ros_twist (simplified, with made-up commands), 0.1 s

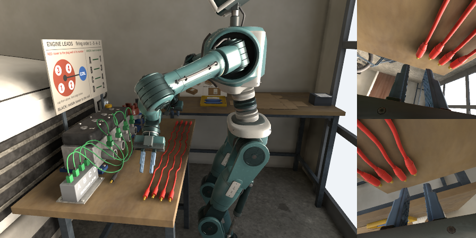R 337 -367 78, 0 -66 -75, 100 -7 7, 24. L 340 321 79, 0 66 -75, -100 -8 -6, 24. Base. Camera 117 1041 512, 13 -94 -31, -99 -13 -2

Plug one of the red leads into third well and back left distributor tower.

right_twist: {linear: {x: 0.000, y: -0.007, z: -0.128}, angular: {x: -0.18, y: 0.23, z: 0.14}}
right_gripper: {position: 0.024}
left_twist: {linear: {x: 0.005, y: 0.004, z: -0.120}, angular: {x: 0.24, y: 0.22, z: -0.24}}
left_gripper: {position: 0.024}
cmd_vel: {linear: {x: 0.000, y: 0.000}, angular: {z: 0.00}}
